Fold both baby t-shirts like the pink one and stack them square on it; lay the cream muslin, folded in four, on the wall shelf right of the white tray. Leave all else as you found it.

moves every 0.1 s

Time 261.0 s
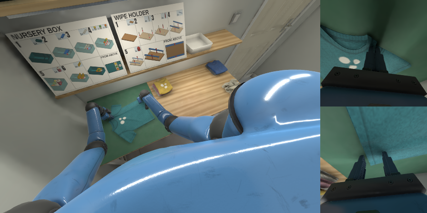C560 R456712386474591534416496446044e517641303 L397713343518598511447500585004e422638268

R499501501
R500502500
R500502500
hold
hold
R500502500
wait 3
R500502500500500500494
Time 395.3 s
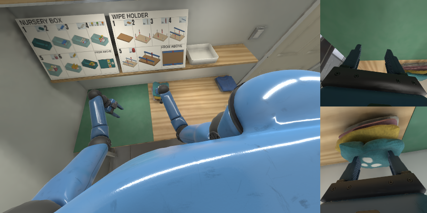C560 R500693400492581558401500486071e534649291 L422690343540591492520500598062e426636273

R500505500
R500505500
R500504500
R500503500
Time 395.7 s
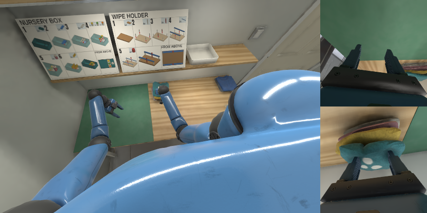C560 R500695400492581558401500486071e534649291 L422690343540591492520500598062e426636273

hold
hold
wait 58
R500493500 L499498497500496500500
R500485499501500500500 L498496495500491500500
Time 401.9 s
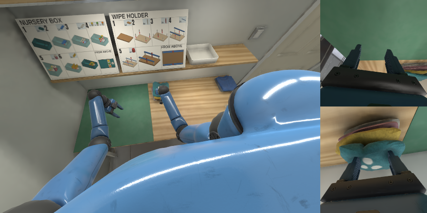C560 R500694400492581558401500486071e534649291 L421689343540591493518500598062e426636272

R500479498502500500500 L498495492500487500500
R501476496502500500497 L497493489500484500497
R501477495501499500500 L496493488500482500500
R501482493500498500500 L497493489500482500500
